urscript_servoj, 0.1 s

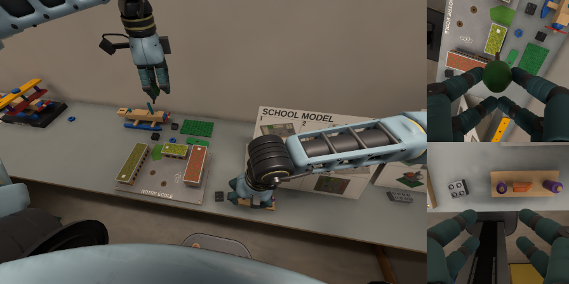R joints 100 31 -105 136 -91 77 14, 275 -60 133, 0 0 -100, 0 -100 0, 45, tips 18 -30 131, 19 31 131, -19 30 131, -19 -31 131. L joints 129 48 -108 97 -64 98 66, 460 221 338, 0 0 -100, 94 33 0, 24, tips 19 19 131, 19 -21 131, -19 -7 127, -19 6 127. Torso joints 658. Base. Camera 125 14 589, 59 10 -80, 17 -98 0
servoj([1.7476, 0.5474, -1.8308, 2.3740, -1.5844, 1.3473, 0.2358]) # right
rq_move(152) # right
set_thumb([0.018, -0.030, 0.131]) # right
set_index([0.019, 0.031, 0.131]) # right
set_middle([-0.019, 0.030, 0.131]) # right
set_ring([-0.019, -0.031, 0.131]) # right
servoj([2.2438, 0.8378, -1.8932, 1.7004, -1.1155, 1.7055, 1.1544]) # left
rq_move(199) # left
set_thumb([0.019, 0.019, 0.131]) # left
set_index([0.019, -0.021, 0.131]) # left
set_middle([-0.019, -0.007, 0.127]) # left
set_ring([-0.019, 0.006, 0.127]) # left
set_torso([0.658])
set_base([0.000, 0.000, 0.0000])

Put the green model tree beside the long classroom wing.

rq_move(153) # right
set_thumb([0.018, -0.031, 0.131]) # right
set_index([0.019, 0.030, 0.131]) # right
set_ring([-0.019, -0.030, 0.131]) # right
servoj([2.2415, 0.8507, -1.8952, 1.7158, -1.1182, 1.6977, 1.1568]) # left
rq_move(234) # left
set_thumb([0.019, 0.008, 0.128]) # left
set_index([0.019, -0.004, 0.125]) # left
set_middle([-0.019, -0.003, 0.126]) # left
set_ring([-0.019, 0.003, 0.126]) # left
